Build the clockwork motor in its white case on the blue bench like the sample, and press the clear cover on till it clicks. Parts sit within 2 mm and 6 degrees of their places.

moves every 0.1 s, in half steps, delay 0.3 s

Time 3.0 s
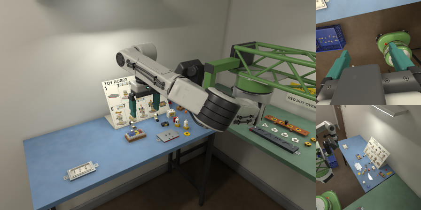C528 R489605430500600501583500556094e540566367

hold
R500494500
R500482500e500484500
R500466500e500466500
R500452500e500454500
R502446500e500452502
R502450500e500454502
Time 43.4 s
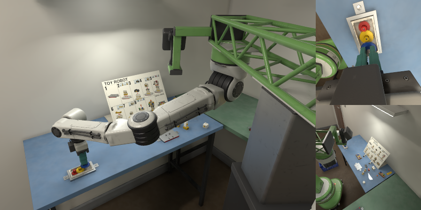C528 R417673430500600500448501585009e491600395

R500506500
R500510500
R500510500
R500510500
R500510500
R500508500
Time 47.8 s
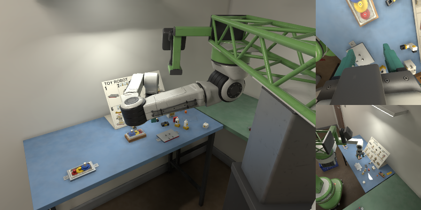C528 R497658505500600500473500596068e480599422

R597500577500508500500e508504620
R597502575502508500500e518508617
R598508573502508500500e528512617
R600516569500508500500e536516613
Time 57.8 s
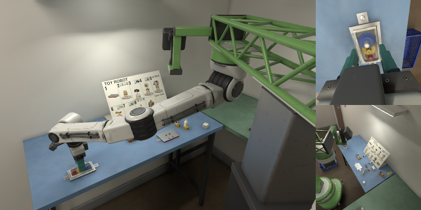C528 R414677428500600500555500417051e488598399

R500510500
R500510500
R500508500
hold
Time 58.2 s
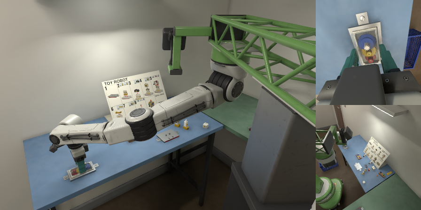C528 R414679428500600500555500417051e488599399

R500500500
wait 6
R500504500
R500510500498500500500
R500514500
R500516500
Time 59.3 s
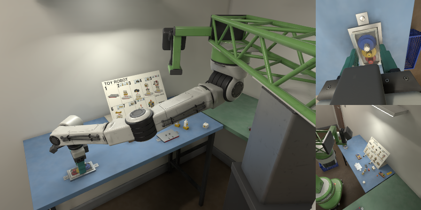C528 R414680428500600500555500417051e488600400

R500516500
R500516500498500500500
hold
hold
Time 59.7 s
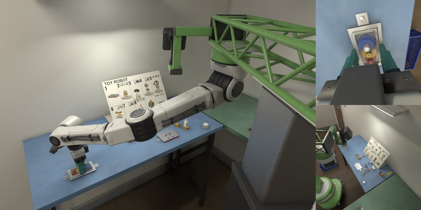C528 R414680428501600500555500417051e488600400

R500508500
R500502500498500500515
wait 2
R500502500
hold
R500498500
R500496500
R500484500
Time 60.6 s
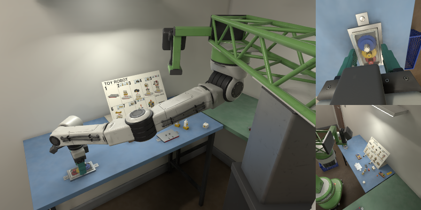C528 R414681428501600500555500417063e488600400

R500468500
R500444500
R500430500
R500424500
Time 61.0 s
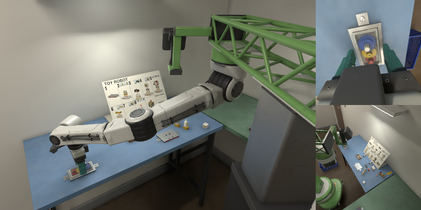C528 R414679428501600500555499417066e488600400

R500428500e500456488
R502446498
R502466500
R500486502
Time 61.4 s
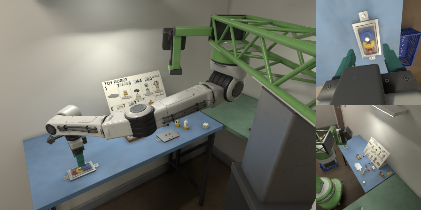C528 R414666428500600500555500417066e488593397

hold
R500500500
hold
hold
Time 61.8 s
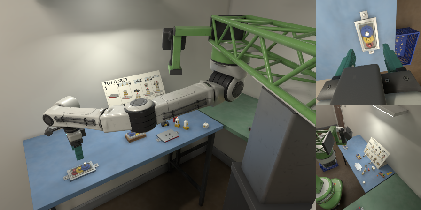C528 R414658428500600500555499417066e488588395

hold
hold
R500500498
hold
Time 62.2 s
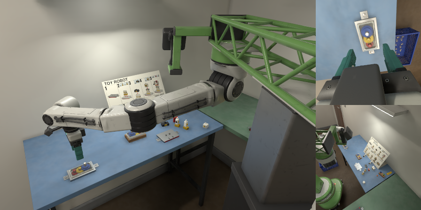C528 R414658428501600500555499417066e488588396

hold
hold
hold
hold
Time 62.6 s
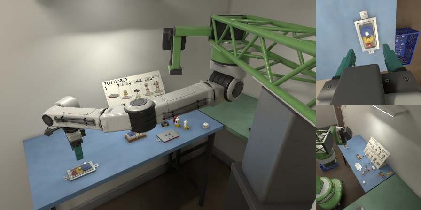C528 R414658428501600500555499417066e488588395

done
